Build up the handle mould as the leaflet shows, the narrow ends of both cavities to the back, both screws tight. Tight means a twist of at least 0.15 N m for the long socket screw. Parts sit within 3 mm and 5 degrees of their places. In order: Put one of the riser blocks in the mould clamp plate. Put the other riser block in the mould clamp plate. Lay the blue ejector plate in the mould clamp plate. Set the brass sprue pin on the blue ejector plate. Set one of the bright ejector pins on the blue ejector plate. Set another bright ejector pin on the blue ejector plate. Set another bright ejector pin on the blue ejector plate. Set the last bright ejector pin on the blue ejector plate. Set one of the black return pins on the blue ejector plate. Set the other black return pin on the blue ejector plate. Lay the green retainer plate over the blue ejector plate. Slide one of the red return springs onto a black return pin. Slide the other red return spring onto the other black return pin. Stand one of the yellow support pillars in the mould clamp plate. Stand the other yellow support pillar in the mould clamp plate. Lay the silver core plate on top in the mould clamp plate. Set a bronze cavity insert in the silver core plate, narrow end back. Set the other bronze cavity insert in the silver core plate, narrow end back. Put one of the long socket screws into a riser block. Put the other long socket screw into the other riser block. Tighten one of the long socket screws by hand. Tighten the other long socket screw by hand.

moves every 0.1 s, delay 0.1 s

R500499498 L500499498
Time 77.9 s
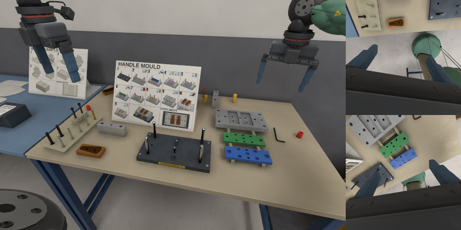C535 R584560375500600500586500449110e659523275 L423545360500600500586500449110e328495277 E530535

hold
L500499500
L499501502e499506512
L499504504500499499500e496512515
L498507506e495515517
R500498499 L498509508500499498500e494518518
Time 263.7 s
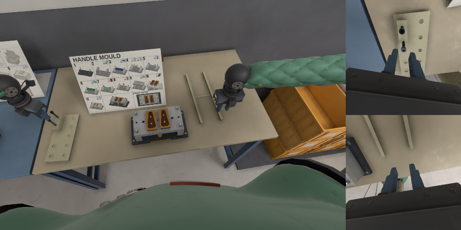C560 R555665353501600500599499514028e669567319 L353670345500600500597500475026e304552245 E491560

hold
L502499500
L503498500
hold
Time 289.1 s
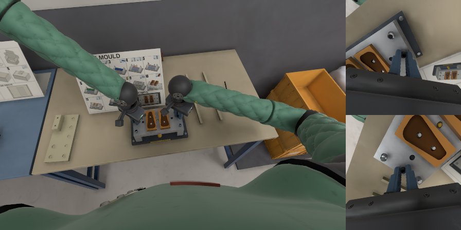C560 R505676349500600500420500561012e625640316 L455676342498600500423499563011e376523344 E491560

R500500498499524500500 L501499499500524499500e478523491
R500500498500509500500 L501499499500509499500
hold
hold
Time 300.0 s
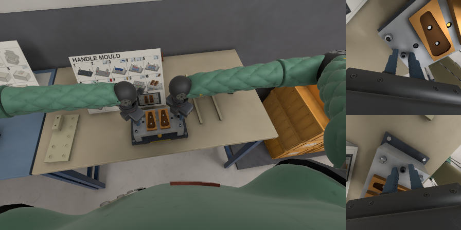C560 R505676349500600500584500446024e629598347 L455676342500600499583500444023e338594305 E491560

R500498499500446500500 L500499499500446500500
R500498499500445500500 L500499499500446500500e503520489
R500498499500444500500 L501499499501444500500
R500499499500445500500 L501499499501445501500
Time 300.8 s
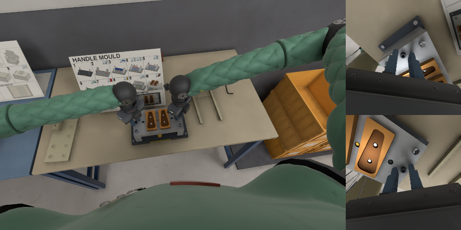C560 R505676349499600500554501584024e624579358 L455676342500600500557500582023e339611294 E491560

R500498499500485500500 L500499499500485500500
hold
hold
R501499499501500500476 L501499499500500500476
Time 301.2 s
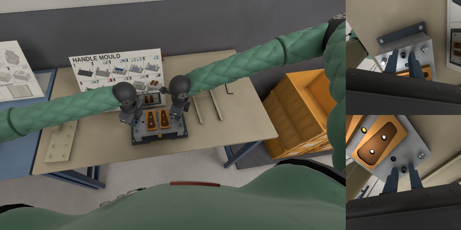C560 R505676349499600499536501593024e622576359 L455676342500600500539500592023e340614292 E491560

hold
hold
hold
hold
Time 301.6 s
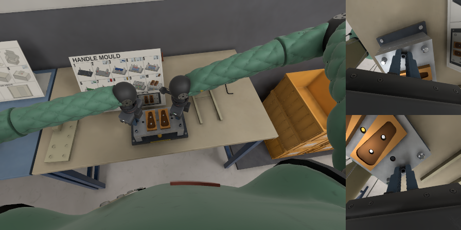C560 R505676349499600500535500594012e622576359 L455676342500600500539500592012e340614292 E491560

hold
R500498498499509500500 L500498499501509500500
R500498498499524500500 L500498499500524500500
R500498498500538500500 L500498499500538500500
R500498499500548500500 L501498499500548500500e498480516
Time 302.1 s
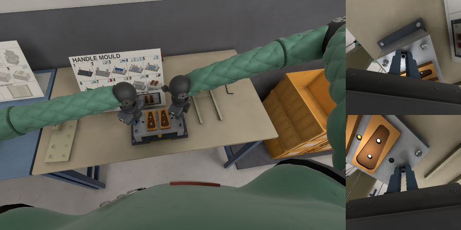C560 R505676349500600500555500583012e623578358 L455676342500600500558500581012e340613292 E491560

R500498499500553500500 L500498499500553500500
R500498499500556500500 L500498499500555500500
R500498499500557500500e504521490 L500498499500556500500e500478517
R500498499500555501500 L500498499500555500500
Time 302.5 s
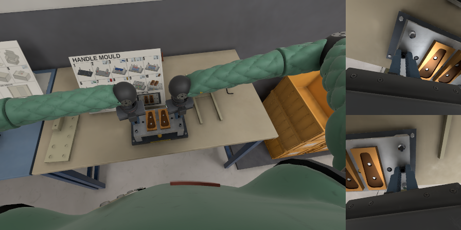C560 R505676349500600500598500521012e626587354 L455676342500600500598500518012e338605298 E491560

R500498499500555501500 L500498499500555500500e502477518
R500498499500554500500 L500498499500554500500
R500498499500554500500 L500498498500555501500
R500498499500554500500 L500498499500554501500e503479516
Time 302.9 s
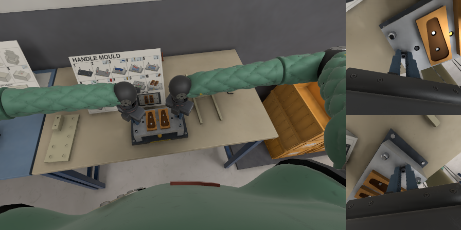C560 R505676349500600500583500444012e628596348 L455676342500600499581499441012e338595304 E491560

R500498499500555500500 L500498499500554500500
R500498499500555500500e500519489 L500498499499555500500
R500498499500556500500 L499498499500556500500
R500498499500556500500 L499498499500556500500e505477516
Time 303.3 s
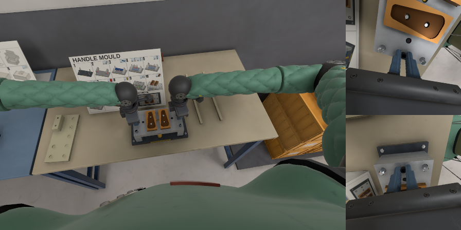C560 R505677349500600500518500402012e630605343 L455677342499600499515499401012e339587310 E491560

R500498498500555500500 L499498499500555500500
R501498498500555500500 L499498499500555501500
R501498498500554500500 L500498499500554501500e508478516
R500498498500555499500 L499497499500556501500
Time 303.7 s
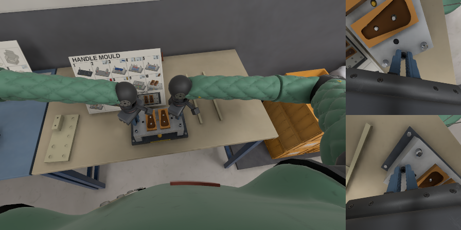C560 R505676349500600500442500418012e630614337 L455676342499600499440499420012e341578315 E491560

R500498498500556499500 L499497499500556500500
R500498498500556500500e495522486 L499497499500556500500e509476515
R500498498500555500500 L500497499500555500500
R500498498500555500500 L500497500500555501500
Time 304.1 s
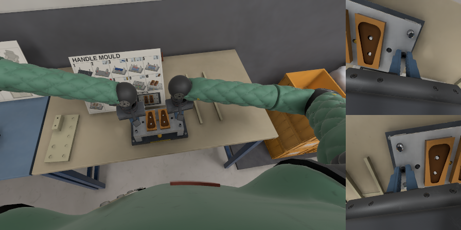C560 R505676349500600500401500485012e629623330 L455677341499600500401499489012e344568321 E491560

R500498498500555500500 L500497500500555501500
R500498498500555500500 L500497500500555500500e514473516
R500498498500551500500 L500497500500551500500
R500498498500545500500 L500497499500545500500
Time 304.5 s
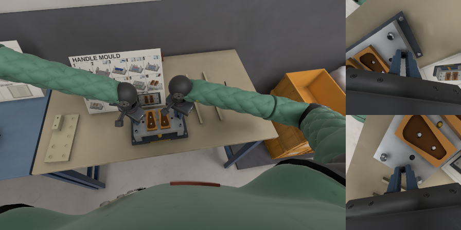C560 R505677349500600500420500561012e627634321 L455677342499600500423500563012e348558327 E491560

R500498498500532500500 L500497499500532500500
R500498498500515500500 L500497499500515500500
hold
hold
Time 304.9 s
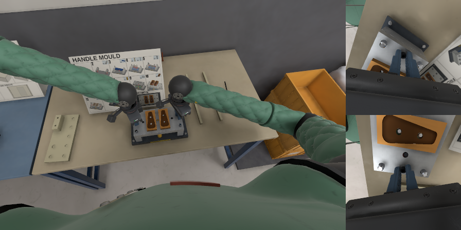C560 R505677349500600500449500586012e625641315 L455677342499600500451500587012e351552330 E491560

R500498498500499500512 L500497499500500500512
hold
hold
hold
R500499499500497500500 L500499499500497500500
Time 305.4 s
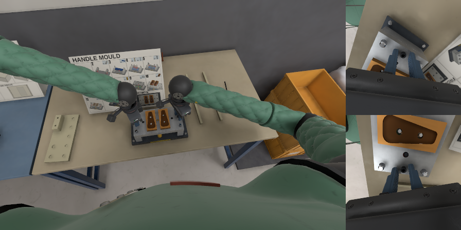C560 R505676349500600500449500586024e625641315 L455676342500600500451500587024e351552330 E491560

R500499499500484500500 L500499499500484500500
R500499500500469500500 L500499499501469500500
R499498500500456500500 L500499499501456500500
R499498499500449500500e505473525 L499499499500450501500
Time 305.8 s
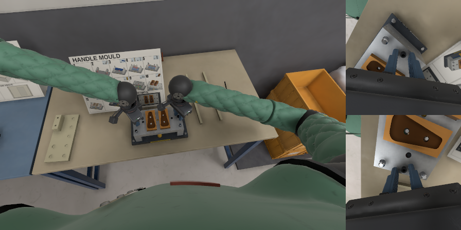C560 R505676349500600500430500572024e626638318 L455676342499600500433499574024e349555328 E491560

R500498498500446500500 L499499499500447500500
R501498499500446500500 L501499498501446500500e492523489
R500499499500445500500 L500500498501445500500
R500498499500445500500 L501499499501445500500
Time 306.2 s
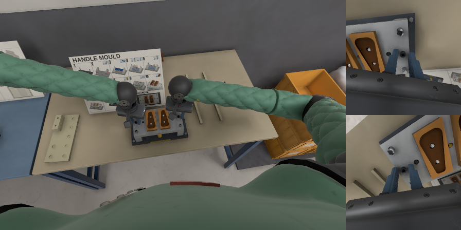C560 R505677349501600500400501503024e629627327 L455676342499600500400499507024e345565323 E491560

R500499499499446500500 L500499499500445500500
R500498499499445500500 L500499499500445500500e495522489
R500499499500445500500 L500499499501445501500
R500498499500444500500 L500499499501445501500
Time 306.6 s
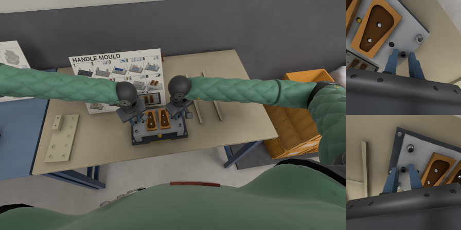C560 R505676349501600500428501431024e630617335 L455676342499600499425499434024e342575317 E491560

R500498498500444500500e498475518 L500499498501444500500e496522488
R500498498499445500500 L500499498501445500500
R500499499499445500500 L501498499500445500500
R500499499500445500500 L501499499500444500500e498522488
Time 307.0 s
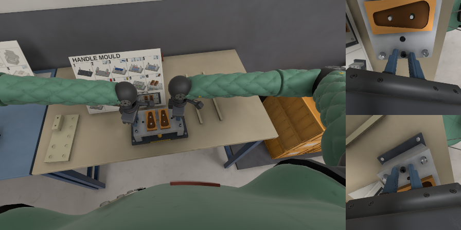C560 R505676349501600501499501400024e630607342 L455676342499600499495499400024e340583312 E491560

R500498499500446501500 L500499499501446500500
R500498499500445500500 L500499499501445500500e499520488
R500499499500446500500 L500499498501446500500
R500499499500444500500 L501499499501444500500
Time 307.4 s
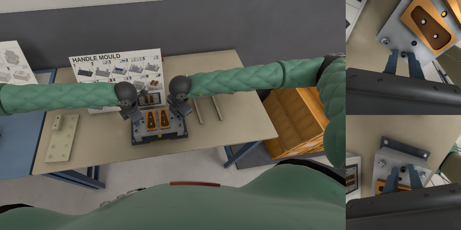C560 R505676349500600501571501430024e629599347 L455676342500600499568500427024e338592306 E491560

R500498499500445500500e493477515 L501499499500445500500e502520489
R500498499500445500500 L500499499500445500500
R500498500500445500500 L500499499501445500500
R500499499500445499500 L500500499501445500500e503521488
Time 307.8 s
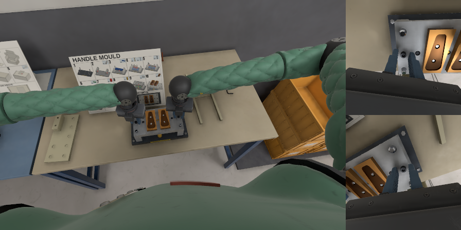C560 R505676349499600501600501503024e627589352 L455676342500600499600500500024e338601300 E491560

R500499499500445499500 L500499499501445500500
R500499499500446500500 L500499499500446500500
R500498499500451500500 L501499499500451500500e506519490
R501498499500460500500 L501499499501460501500
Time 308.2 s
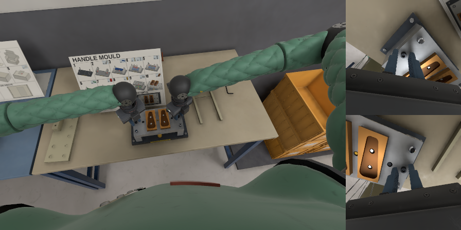C560 R505676349499600500568500574024e624581357 L455676342500600500570500571024e339610294 E491560

R501499499500476500500 L501499499501476501500
L500499498500492500500
hold
R500498499500500500476 L501499499500500500476
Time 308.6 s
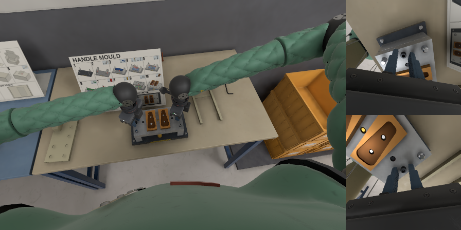C560 R505676349499600500536500593024e623576359 L455676342500600500539500592024e340615291 E491560

L501499499
hold
hold
hold
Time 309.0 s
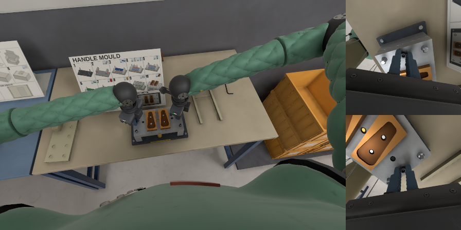C560 R505676349499600500535500594011e623576359 L455676342500600500539500592012e340615291 E491560

hold
R500500498500503500500 L500499499500503500500
R500500498500516500500 L500499499500516500500
R500500498500531500500e501511497 L500499499500531500500e498486511
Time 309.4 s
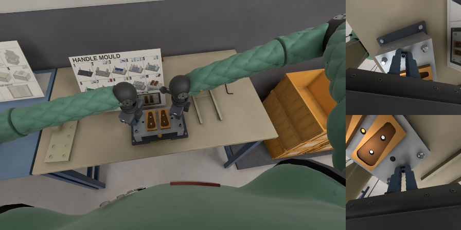C560 R505676350499600500539500592011e623576359 L455677342500600500542500591012e340614292 E491560

R500500498500543500500 L500499499500544500500
R500499498499551500500 L500499499500551500500
R500499498499556500500 L500498499500555500500e498478517
R500499498500555500500 L500498499500554500500
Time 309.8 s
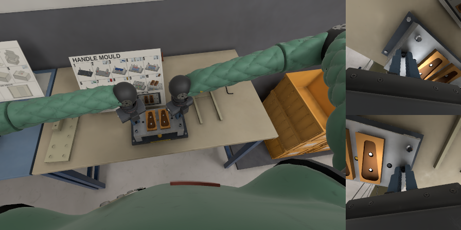C560 R505676349500600500587500550011e625582356 L455676342500600500589500546012e339608296 E491560

R500499498500556500500 L500498499499555500500
R500499498500556501500 L500498499499555500500e501478516
R500499498500557501500 L500498499500556500500
R500499498500556500500 L500498499500555500500
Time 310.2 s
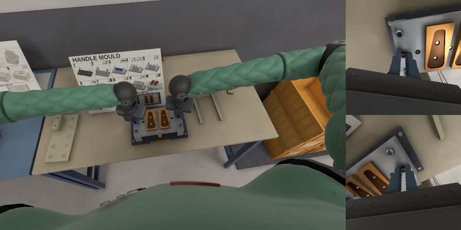C560 R505676349500600500596500472011e628592351 L455677342500600499595500468012e338599302 E491560

R500499498500555500500e501520490 L500498499500554500500e503479516
R500499498500556500500 L500498499500555500500
R500499498500555500500 L500498499500555500500
R500499498500555501500 L500498499500555500500e505478516
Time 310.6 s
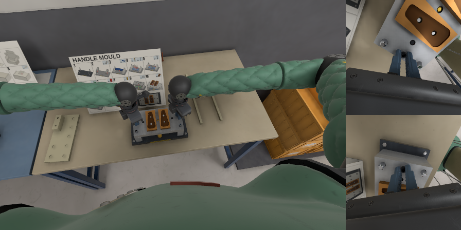C560 R505676349500600500547500412011e629601346 L455677342500600499543499410012e339590307 E491560

R500499498500556501500 L500498499500556500500
R500499498500556500500 L500498499500555501500
R500499498500557500500 L500498499500555501500e506478516
R500499499500555500500e498521488 L500498499500554500500
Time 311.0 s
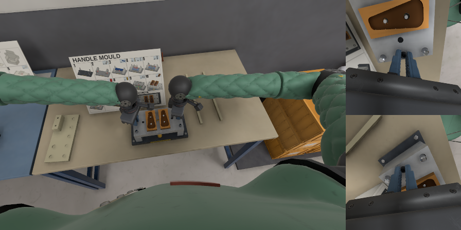C560 R505676349500600500469500405011e630610339 L455677342499600500465499406012e340581313 E491560

R500499499500555500500 L500498499499555500500
R500499499500556500500 L500498499499555500500
R500499499500555500500 L500498499500554500500e509477515
R500499498500556500500 L500498499500556500500
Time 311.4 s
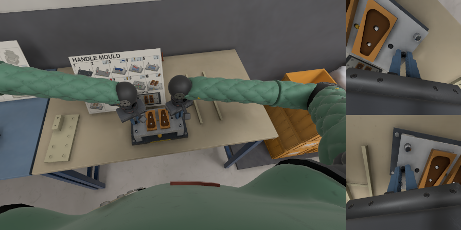C560 R505676349501600500415501447011e630619333 L455676342499600499413499451012e342572319 E491560

R500499498500556500500 L500498499500556500500
R500499499500555500500e494523483 L500498499500555500500
R500499499500556500500 L500498499500555500500
R500499499500554500500 L500498499500554500500e515474516
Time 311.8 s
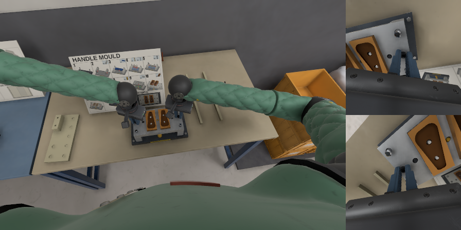C560 R505676349501600500406501535011e628629325 L455677342499600500408499538012e346562324 E491560

R500499499500548500500 L500497499500548500500
R500499498500539500500 L500497499500539500500
R500499498500524500500 L500497499500524500500
L500497499500509500500
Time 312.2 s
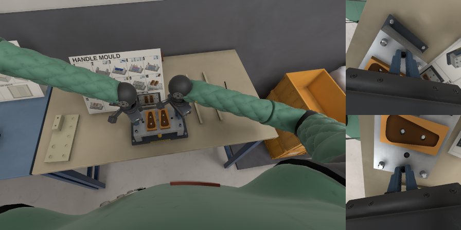C560 R505676349500600499446501584011e625639317 L455677342500600500449500586012e351553329 E491560

R500499498500501500500
hold
R500499498500500500513 L500497499500500500512
hold
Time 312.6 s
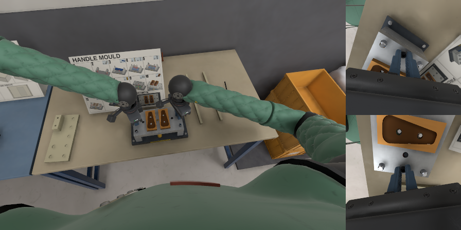C560 R505676349500600499449501586011e625640316 L455677342500600500452500588012e351552330 E491560

hold
L500498499
R500499500500497500500 L500500499500497501500
R500499500500484500500 L500500499500484501500
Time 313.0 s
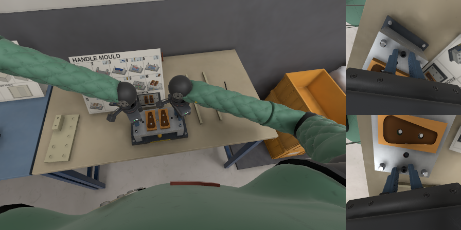C560 R505676349500600499448501586024e625640316 L455676342500600500451500587024e351552330 E491560

R500498499500469500500 L500499499500469500500
R500498499500456500500 L500499499501456500500
R500498499500449500500 L499499498501449500500
R500498499500445501500 L499499498501445500500e491525488
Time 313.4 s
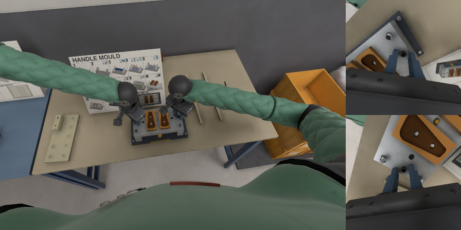C560 R505676349501600500414501551024e626635321 L455676342499600500416499554024e349557327 E491560

R500499498500446500500 L500499499501446500500
R500499499500445500500e503473523 L501499499500445500500
R500498499500444500500 L500499499500444500500
R500498500500444500500 L500499499501444500500
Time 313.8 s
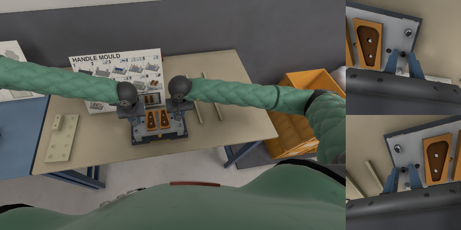C560 R505676349501600500403501474024e629624330 L455676342499600499403499478024e344567322 E491560

R500499499500445500500 L500499498501445500500e495521489
R500499499499446500500 L500499498501446500500
R500498499499446500500 L500499499501446500500
R500498499500444500500 L500499499500444500500
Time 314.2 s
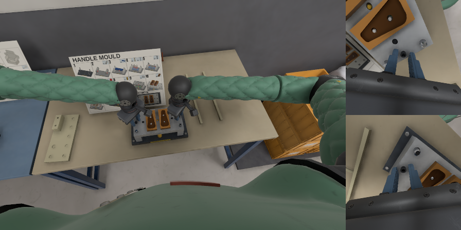C560 R505676349501600500443501418024e630614337 L455676342499600500440499420024e341576316 E491560

R500498498500445501500 L501499499500445500500e498522489
R500499499500444500500 L501499499500444500500
R500499499500444500500e496476517 L500499499501444501500
R500499499500446500500 L500499499501446501500
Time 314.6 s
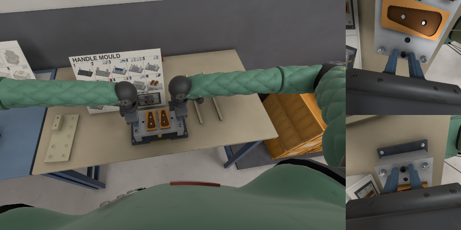C560 R505676349500600501530501405024e630605343 L455676342500600499527499404024e339586310 E491560

R500498499499446500500 L501499499501446500500e500520489
R500498499499445500500 L500499498500445500500
R500498499500445500500 L500499499500445500500e500519489
R500499499500446500500 L501499499501446500500
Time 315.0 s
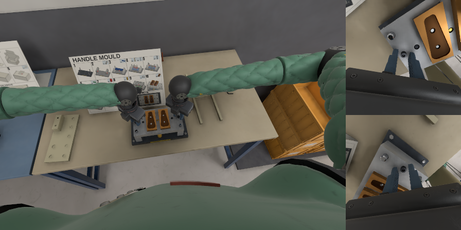C560 R505676349500600500585500447024e628596349 L455676342499600499583500444024e338595304 E491560

R500499499500445500500 L501498499501446500500
R500498499500445500500 L500499498501445500500e502521487
R500498499500445500500 L500500499501444500500
R500498499500445500500e490476514 L500499499501444500500e504520489
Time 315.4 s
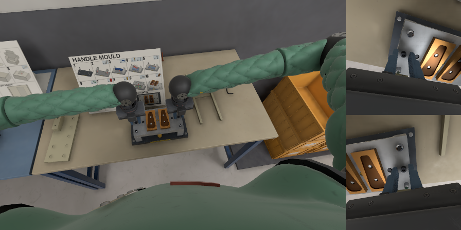C560 R505676349499600500597501523024e626587353 L455676342500600499598500519024e338603299 E491560

R501499499500446500500 L500499499500446500500
R500499499500451500500 L500499499500452500500
R500499499500460500500 L500500499500460501500
R500498499500477500500 L501499499501477501500
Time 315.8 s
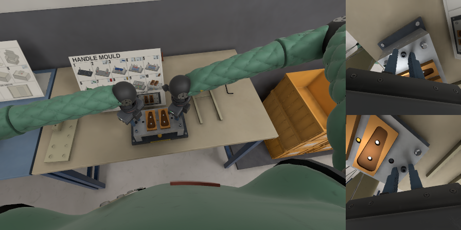C560 R505676349499600500554501584024e623578358 L455676342500600500557500582024e340612293 E491560

R501499499500491500500 L501498499501491500500
hold
R501499499500500500476 L501499499500500500476
Le501497505
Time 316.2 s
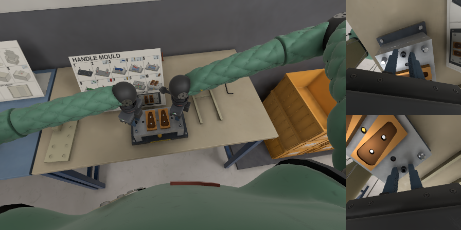C560 R505676349499600500535501594024e622576359 L455676342500600500539500592024e340615291 E491560

L500499499
hold
R500499498500503500500 L500499499500503500500
R500499498500516500500 L500499499500516500500
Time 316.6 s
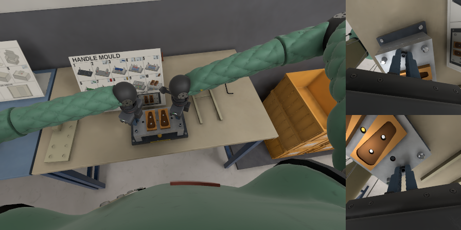C560 R505676349499600499536501593011e622576359 L455676342500600500539500592012e340614292 E491560

R500499498500532500500 L500499499500532500500
R500498499500545500500 L500499499500545500500e498481514
R500498499500552500500 L500499499500552500500
R500498499500555500500e504520491 L500499499500555500500
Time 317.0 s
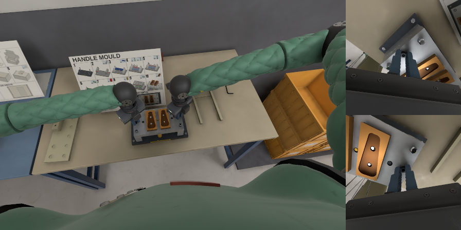C560 R505676349499600500570500572011e625581357 L455676342500600500573500569012e339610295 E491560

R500498499500556500500 L500499499500556500500
R500498499500556500500 L500499499500556500500e501478517
R500498499500556500500 L500499499500556501500
R500498499500556500500 L500499499500555501500
